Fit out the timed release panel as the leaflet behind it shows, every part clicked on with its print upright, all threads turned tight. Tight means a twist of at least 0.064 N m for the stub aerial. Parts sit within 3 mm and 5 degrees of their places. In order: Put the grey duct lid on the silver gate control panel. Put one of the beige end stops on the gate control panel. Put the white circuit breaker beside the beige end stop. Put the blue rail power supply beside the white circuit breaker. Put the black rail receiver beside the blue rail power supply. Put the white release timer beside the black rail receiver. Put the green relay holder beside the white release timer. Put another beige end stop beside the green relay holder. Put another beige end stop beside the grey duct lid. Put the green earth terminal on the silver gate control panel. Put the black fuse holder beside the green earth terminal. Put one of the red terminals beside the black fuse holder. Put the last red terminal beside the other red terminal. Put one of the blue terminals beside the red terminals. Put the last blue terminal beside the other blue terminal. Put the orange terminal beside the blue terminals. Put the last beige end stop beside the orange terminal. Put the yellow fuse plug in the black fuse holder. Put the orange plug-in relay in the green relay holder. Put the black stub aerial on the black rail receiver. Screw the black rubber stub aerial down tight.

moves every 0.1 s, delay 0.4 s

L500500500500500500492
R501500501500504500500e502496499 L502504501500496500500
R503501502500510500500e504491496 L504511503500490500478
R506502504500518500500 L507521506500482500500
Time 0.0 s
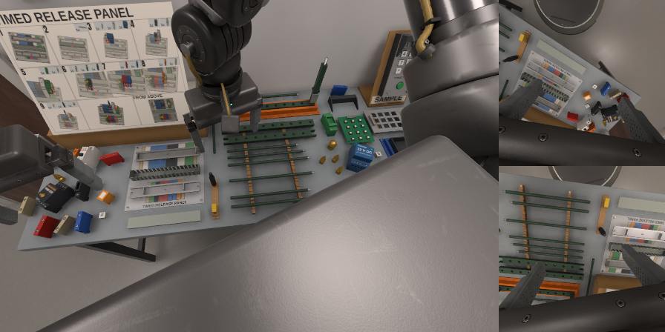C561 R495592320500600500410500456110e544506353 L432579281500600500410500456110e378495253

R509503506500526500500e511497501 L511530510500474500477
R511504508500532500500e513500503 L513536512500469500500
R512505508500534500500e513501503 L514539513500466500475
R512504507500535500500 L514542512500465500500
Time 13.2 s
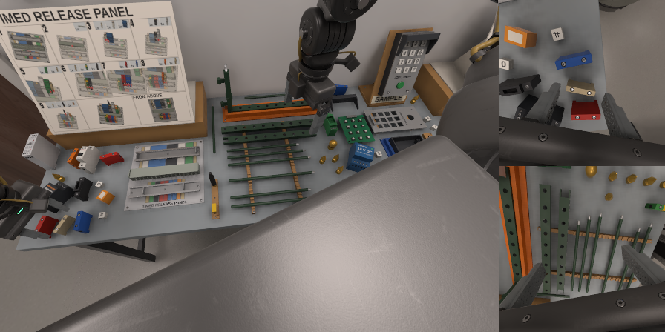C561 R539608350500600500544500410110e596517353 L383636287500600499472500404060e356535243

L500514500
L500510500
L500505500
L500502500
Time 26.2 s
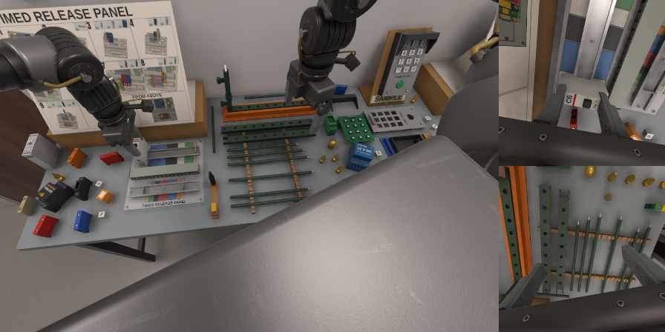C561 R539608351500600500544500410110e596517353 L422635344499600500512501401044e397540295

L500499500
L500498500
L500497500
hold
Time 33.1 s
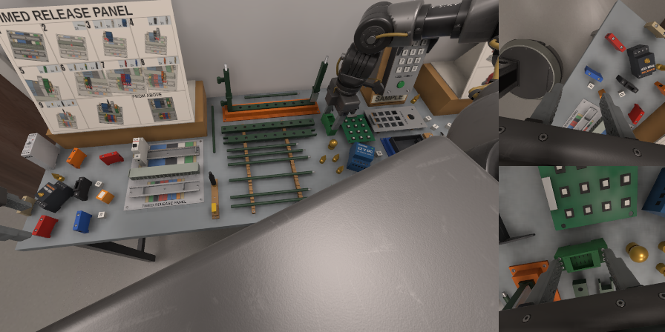C561 R575640375500600500517500401062e620543345 L396606280500600501456499590054e359516236

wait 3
R499491499 L498500502500494500500
R498480499 L496500504500487500503
R495467496500499500500 L493499506500479500500
R492458493500498499500 L491499508499472500505
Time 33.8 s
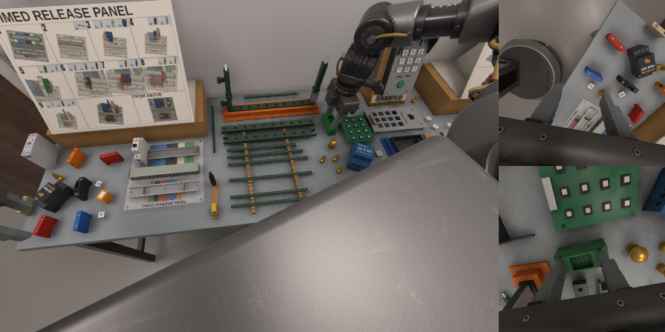C561 R575640375500600500517500401047e619543345 L396606280500600501456499590054e359517236

R484455487500496499500e498479499 L490499509499468500500e500498502
R477458482500494500500e491472502 L490499510500468500500e501498502
R470464476499492500500e484472506 L490499509500471500500
R465472471499491500500e478473509 L491499507500475500500
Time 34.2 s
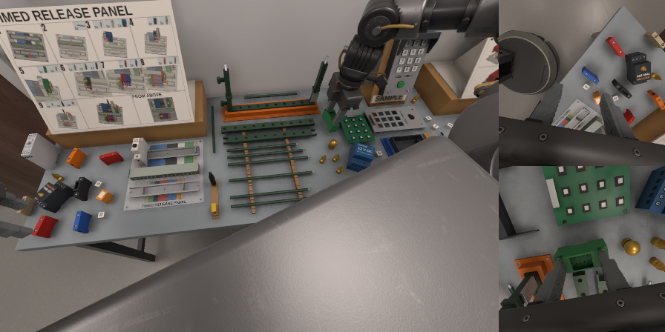C561 R574633374500600500517500401047e621540344 L394606282500600501442500581056e359517236

R461478468499490500500e473471511 L494499505500481500500
R461482468499490500500e468474512 L496500504500487500500
R465486471499491500500e469479511 L498500502500493500500
R470489475499492500500
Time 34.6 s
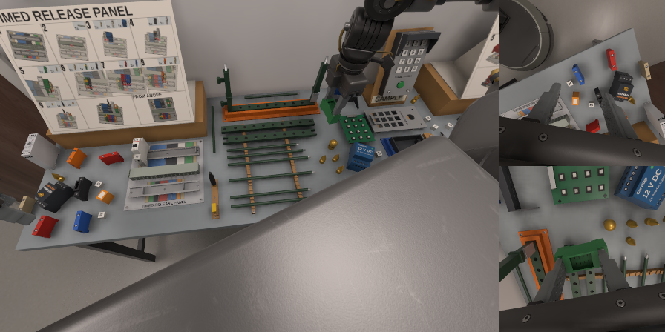C561 R565616367500600501525501403047e618531344 L390606286501600500412501548059e359517237

R478492482500494500500
R485494488500496500500
R492497493
R497499497499499501500
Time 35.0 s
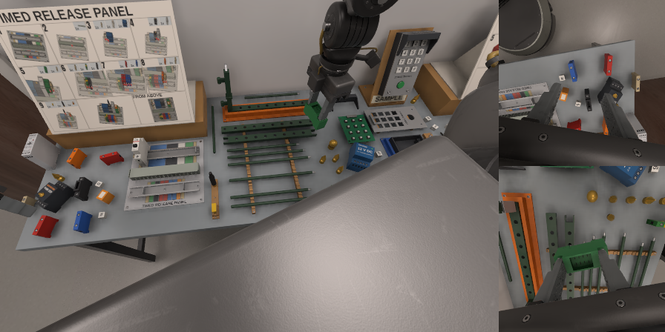C561 R550608355501600500538500407047e607520349 L388606287501600500404501528059e359517238

hold
hold
hold
B500500498
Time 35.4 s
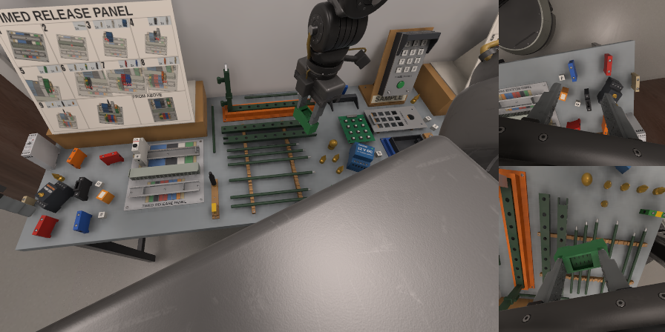C561 R543605349501600501543500410047e600516351 L388606287501600500404501528059e359517238

B500500493
B500500486
B500500478
L501500501 B500500470
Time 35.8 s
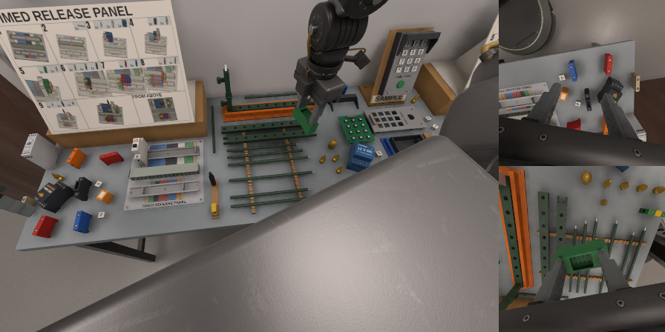C561 R543605349500600500544500410047e600517351 L388605287501600500404501528059e359517237

R501500500 L501500501 B500500463
B500500456
B500500449
R501500500 B500500443
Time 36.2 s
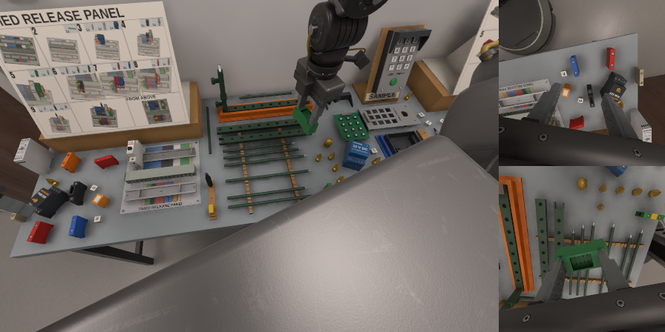C561 R543605349500600500544500410047e600517351 L388606287501600500404501528059e359517238

R502500500 L501499501 B500500439
B500500434
B500500429
B500500425
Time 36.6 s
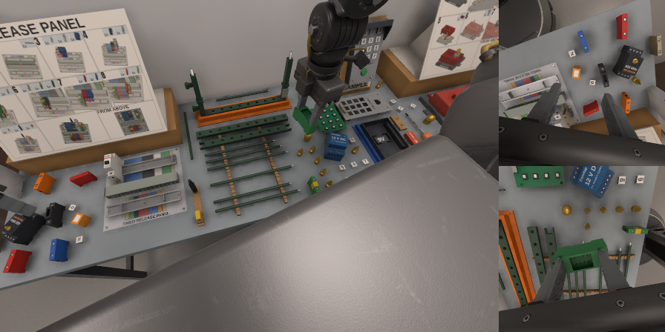C561 R543605349500600500544500410047e600517351 L388606288501600500404501528059e359517238

B500500422
L501500500500501500500 B500500420
B500500419
B500500417
